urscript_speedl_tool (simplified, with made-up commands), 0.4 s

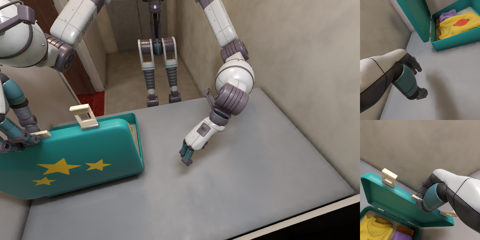R -315 292 204, -1 100 2, 26 2 -96, 4, tips 21 45 153, 30 70 154, 6 69 154. L 67 574 325, 1 100 1, 74 -1 67, 63, tips 21 -16 153, 30 -99 155, 5 -99 154. Base. Camera 690, 1 76 65, 100 -2 0

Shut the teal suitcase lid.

right: speedl(in_tool([-0.001, -0.095, 0.001, -0.29, -0.01, -0.01]), a=5)
right: rq_move(255)
right: set_thumb([0.000, 0.000, 0.000])
right: set_index([0.000, 0.000, 0.000])
right: set_middle([0.000, 0.000, 0.000])
left: speedl(in_tool([0.000, 0.000, 0.000, 0.00, 0.00, 0.00]), a=5)
left: rq_move(121)
left: set_thumb([0.000, 0.000, 0.000])
left: set_index([0.000, 0.000, 0.000])
left: set_middle([0.000, 0.000, 0.000])
set_base([0.000, 0.000, 0.000])
